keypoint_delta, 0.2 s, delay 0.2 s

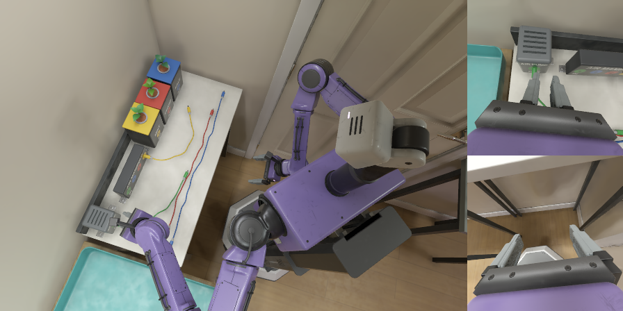R 184 1148 340, -66 74 14, 22 0 98, 94. L -285 1022 116, -60 75 27, 41 0 91, 25. Base. Camera 1967, 8 94 33, 100 -8 0

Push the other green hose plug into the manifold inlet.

R500500500 L502508535542502534517502550 B500500500
